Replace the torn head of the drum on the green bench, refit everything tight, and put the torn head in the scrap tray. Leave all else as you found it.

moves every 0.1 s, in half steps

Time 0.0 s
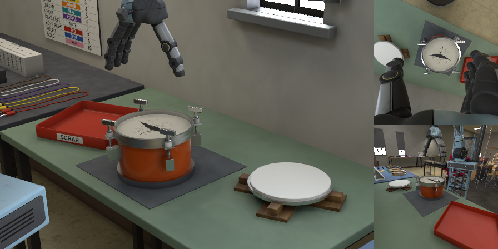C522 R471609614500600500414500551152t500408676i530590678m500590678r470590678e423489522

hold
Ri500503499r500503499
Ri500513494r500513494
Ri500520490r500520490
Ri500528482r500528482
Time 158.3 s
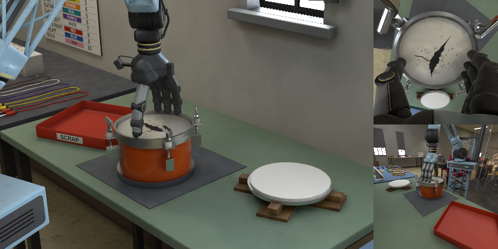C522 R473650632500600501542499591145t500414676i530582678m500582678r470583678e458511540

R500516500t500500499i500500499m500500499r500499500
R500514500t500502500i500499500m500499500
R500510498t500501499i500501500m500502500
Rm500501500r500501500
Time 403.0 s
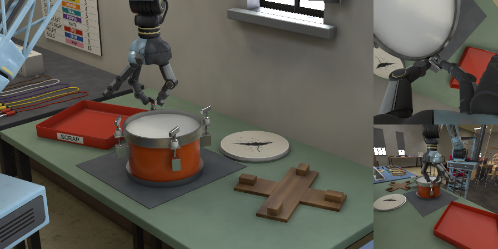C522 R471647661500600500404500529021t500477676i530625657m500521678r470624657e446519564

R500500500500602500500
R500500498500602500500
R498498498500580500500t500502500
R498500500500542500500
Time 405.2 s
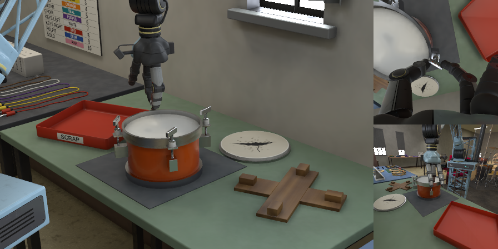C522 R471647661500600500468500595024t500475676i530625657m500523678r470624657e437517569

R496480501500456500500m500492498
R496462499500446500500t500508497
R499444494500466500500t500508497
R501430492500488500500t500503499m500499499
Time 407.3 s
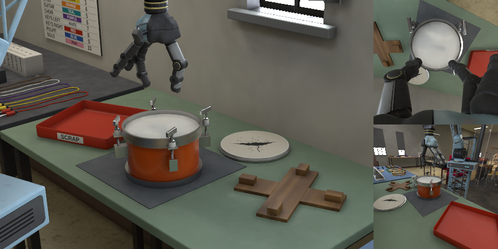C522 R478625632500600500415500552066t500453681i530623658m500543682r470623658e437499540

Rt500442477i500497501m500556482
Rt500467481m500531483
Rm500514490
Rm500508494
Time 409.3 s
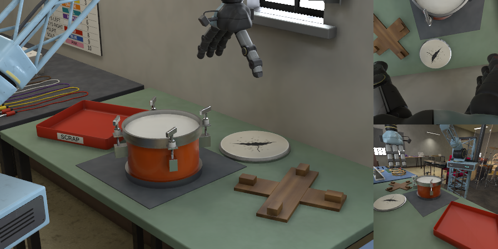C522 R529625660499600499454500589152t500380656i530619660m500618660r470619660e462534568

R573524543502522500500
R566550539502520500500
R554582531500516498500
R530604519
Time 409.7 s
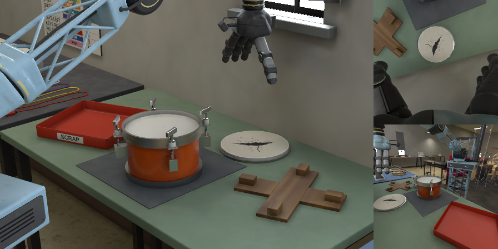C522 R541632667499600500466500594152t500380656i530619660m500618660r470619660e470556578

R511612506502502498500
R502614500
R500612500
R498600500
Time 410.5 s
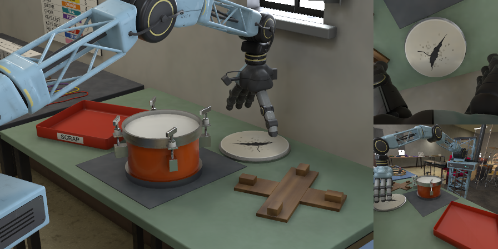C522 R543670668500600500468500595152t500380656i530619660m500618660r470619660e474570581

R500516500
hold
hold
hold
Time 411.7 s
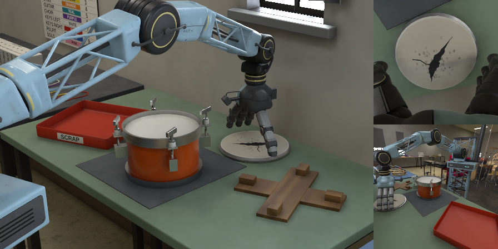C522 R543685668500600500468500595152t500380656i530619660m500618660r470619660e475577582

R500522500
R500514500
hold
R500502500
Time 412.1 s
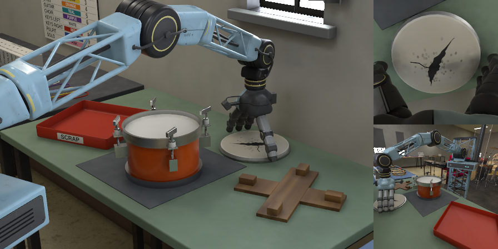C522 R543688668500600500468500595152t500380656i530619660m500618660r470619660e475579583

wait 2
Rt500505504i500496502m500496502r500496502
Rt500507506i500494503m500494503r500494503
Rm500494503
Rt500505505i500495503m500495504r500496502
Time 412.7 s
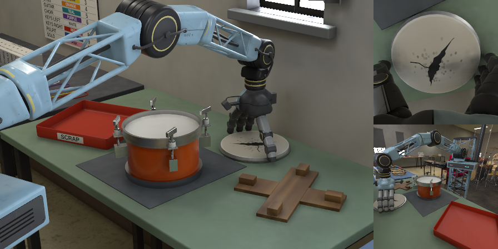C522 R543688668500600500468500595152t500386661i530613663m500612663r470613663e475579583

Rt500505504i500495503m500495504r500496502
Rt500506505r500496503
Rt500507505i500496503m500495503r500496503
Rt500501501i500495504m500498501r500495504
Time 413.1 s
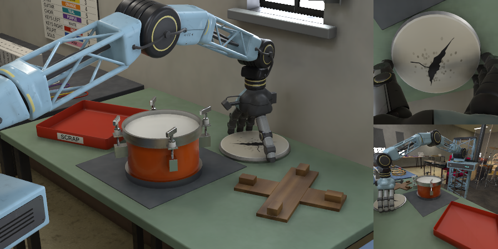C522 R543688668500600500468500595152t500390665i530609666m500610666r470609666e475578583

Rr500494504
Ri500495504r500494504
Rt500506504i500499500m500497502r500499500
Rt500509505m500496502
R500502500500500500500t500509506
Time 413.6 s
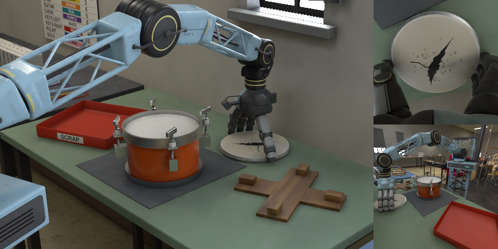C522 R543688668500600500468500595152t500390665i530606668m500609666r470606668e476578582

Rt500508505i500498501m500496503r500498501
Rt500507504m500495503r500497502
R500504500i500497502
hold
hold
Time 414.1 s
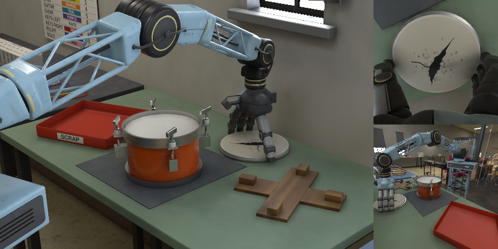C522 R543687668500600500468500595152t500392666i530607668m500609666r470607667e475578583

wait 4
Rt500506503i500498501m500494503
R500502500
hold
R500498500
R500496500
R500494500
R500488500
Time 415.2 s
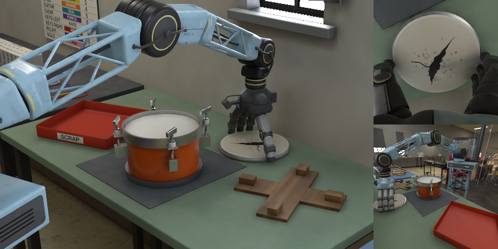C522 R543687668500600500468500595152t500392666i530606668m500609666r470606668e476578582

R500482500
R500478500
R500478500t500503503i500499501m500499501
R500480500t500502502i500498501r500499501
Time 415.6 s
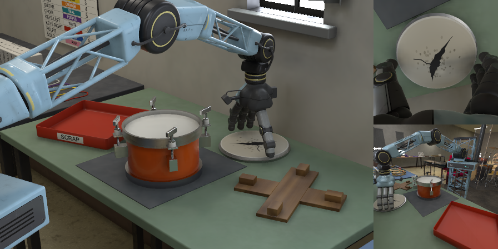C522 R543683668500600500468500595152t500397669i530605669m500604669r470605669e475576582

R500482498t500494497i500501500m500502499r500501500
R500488500t500498499i500497503m500498502r500497503
R500492500t500501501r500496503
Rt500505503i500495504m500497503r500494504
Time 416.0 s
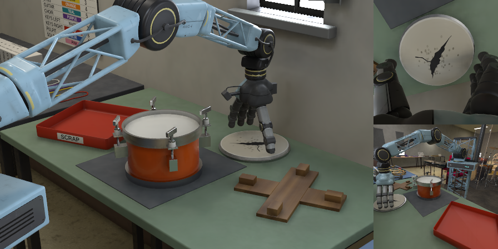C522 R543681668500600500468500595152t500395668i530604670m500604669r470604670e475574582

Ri500493504m500496503r500494504
Rt500504503i500493504m500495503r500494503
Ri500493504m500494504r500494503
Rt500503502i500495503m500495503r500495503
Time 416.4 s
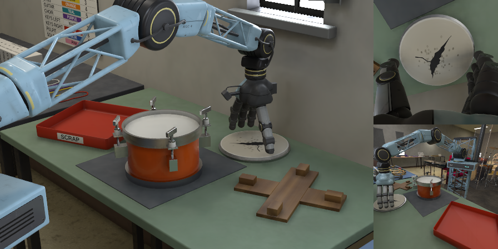C522 R543680668500600500468500595152t500399671i530596675m500599673r470596675e475574582

Rt500506503i500495503m500496503
Rt500506503i500495502m500495503r500497502
Ri500494501m500495503r500495502
Ri500495500m500494502r500495501
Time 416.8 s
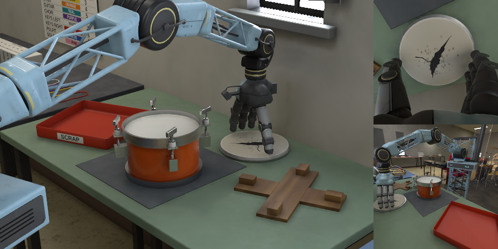C522 R543680668500600500468500595152t500405674i530589678m500593677r470592677e475574582

Rt500502502i500495500m500494502r500495501
Rt500503501i500495500m500495501r500495500
Rt500505501i500495500m500495500r500495500
Rt500506501i500495500m500496500r500495500
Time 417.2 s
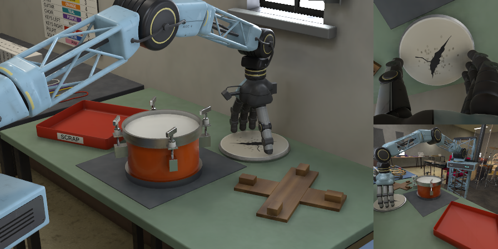C522 R543680668500600500468500595152t500408676i530582678m500586678r470585678e475574582

Rt500504500i500495500m500496500r500495500
Rt500500499i500507500m500503500r500505500
R500500500502500500500t500495499m500507499r500509499
R500500500504500501500t500491498i500513498m500511498r500513498
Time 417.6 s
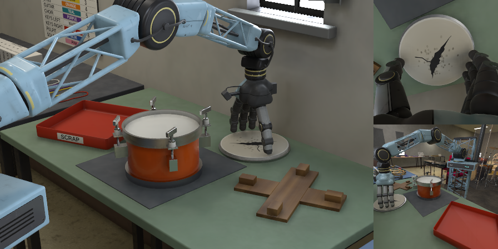C522 R543681668500600501468499595152t500410676i530586678m500587678r470587678e475574582

Rt500490496i500512496m500511496r500511496
R500502500t500490494i500513494m500511494r500511494
R498506500t500489492i500513492m500511492r500511492
R498510500t500487491i500512491m500511491r500512491
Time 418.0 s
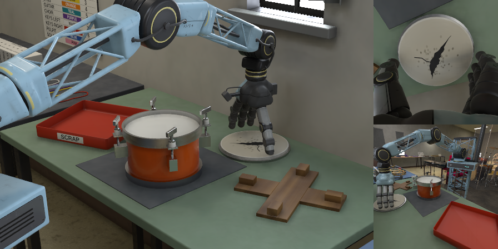C522 R543681668499600502468498595152t500397669i530602671m500602671r470601671e475573581

R500512500t500487490i500512491m500512491r500512491
R500516502t500487489i500513491m500513491r500513491
R500518502t500489490i500512493m500512493r500512493
R500518502i500508495
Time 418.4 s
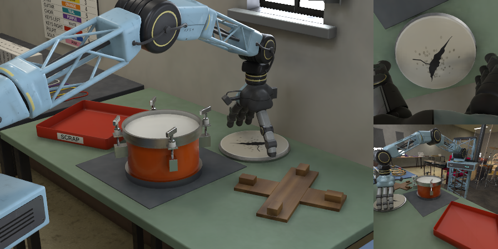C522 R543684668499600502468498595152t500385660i530615662m500615662r470615662e476575581

R500518500t500495496r500504498
R498516500
R500514500
R500508502
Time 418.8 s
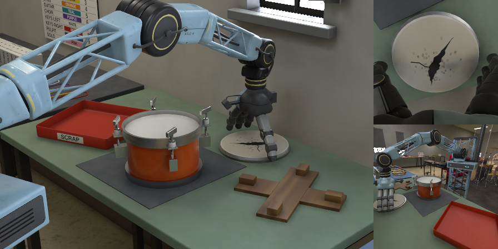C522 R543688668499600502468498595152t500381656i530618660m500619660r470619660e476577582

hold
R500500500
R500500500
hold
hold
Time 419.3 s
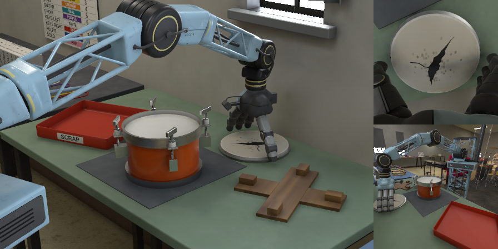C522 R543688669499600502468498595152t500380656i530618660m500619660r470619660e476578582

Rt500506506i500497503r500497503
Ri500492505r500494505
Rt500512510i500492506r500492506
Rt500512509i500491506r500492506
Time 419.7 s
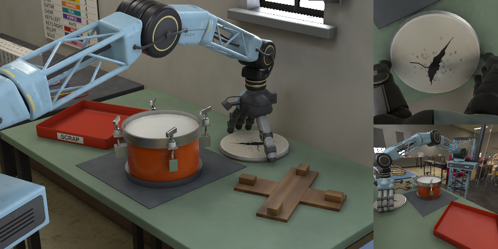C522 R543688669499600502468498595152t500386661i530612665m500619660r470614664e476578582

Rt500512509i500491505r500491506
Rt500513508i500491505r500491505
Rt500513508i500491505r500491505
Rt500513508i500491505r500491505
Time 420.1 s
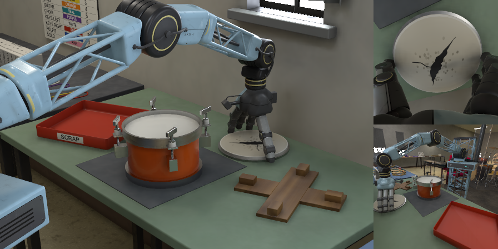C522 R543687669500600502468498595152t500393667i530608667m500619660r470608668e476578582

hold
Rr500491505
Ri500491505
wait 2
R500504498
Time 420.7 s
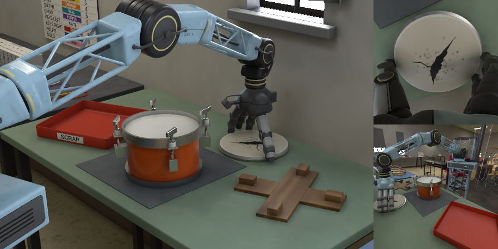C522 R543687669500600501468499595152t500394668i530608668m500619660r470608668e476578582

R500502498
R500500498
R500500500
R500498500
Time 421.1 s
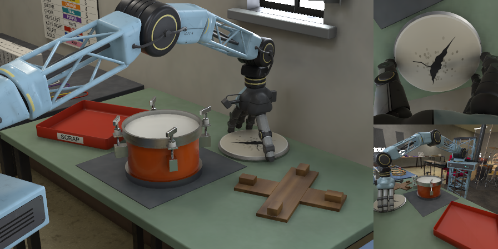C522 R543687669500600501468499595152t500395669i530607668m500619660r470608668e475578582

R500496500
R500490498
R500486498
R500484500
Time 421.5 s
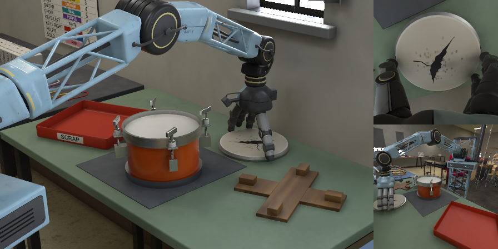C522 R543685668500600502468498595152t500399671i530603670m500619660r470604670e476576582

R500486500
R500490500t500504502i500498501
R500490500t500502501
hold
